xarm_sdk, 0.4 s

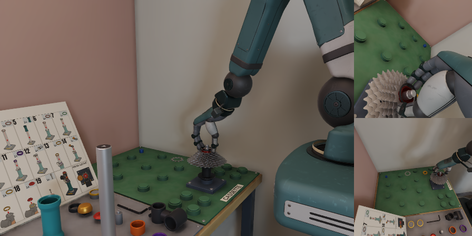R 447 -124 130, -1 -11 -99, 98 -19 1, 38, tips 15 19 124, 21 73 126, 4 73 126. Base. Camera 4 632 405, 58 -79 -20, -81 -59 -1
arm.set_servo_cartesian([447.2, -124.1, 129.5, 179.3, 6.1, 78.8])
arm.set_gripper_position(337)
arm.move_thumb(14.9, 19.4, 124.4)
arm.move_index(20.9, 72.5, 125.5)
arm.move_middle(4.3, 72.5, 125.5)
base.move(0.0, 0.0, 0.0)

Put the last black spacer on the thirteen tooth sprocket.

arm.set_servo_cartesian([447.0, -124.4, 128.9, 179.4, 6.2, 78.8])
arm.set_gripper_position(452)
arm.move_thumb(14.8, 13.9, 124.4)
arm.move_index(20.9, 80.5, 125.5)
arm.move_middle(4.3, 78.6, 125.5)
